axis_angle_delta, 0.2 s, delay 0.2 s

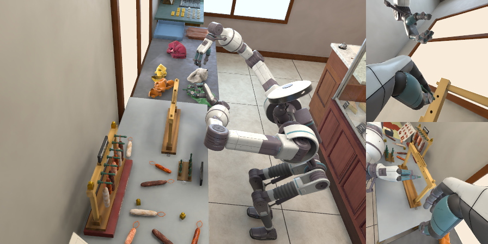R 657 -455 345, 0 0 -100, 70 72 0, 37, tips 22 29 153, 30 87 155, 6 86 154. L 727 -234 255, 100 1 -3, -3 63 -77, 0, tips 21 -46 153, 24 -69 155, 9 -56 78. Base. Camera 758 1468 1332, 0 -78 -62, -100 -6 8

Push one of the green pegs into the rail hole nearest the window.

right position: 0.0 0.1 0.0; thumb: 0.0 0.0 0.0; index: 0.0 0.0 0.0; middle: 0.0 0.0 0.0
left position: 1.9 -1.1 0.4; rotation: 0.23 -0.87 -0.44 2.3; thumb: 0.2 -1.2 -0.3; index: 0.2 1.3 -0.4; middle: 0.0 0.0 0.0
base: 0.0 0.0 0.0
